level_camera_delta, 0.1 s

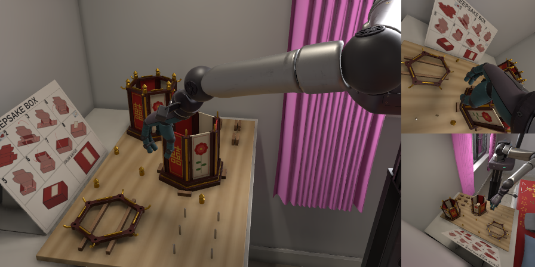R -105 492 813, -3 100 4, -82 -4 57, 34, tips 15 22 124, 24 72 125, 6 70 125, -10 40 66, -22 39 60. Base. Camera 696, 0 48 88, 100 0 0

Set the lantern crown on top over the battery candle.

R455559452497465498499t500499500i500499500m501500500l500500500 B500500500
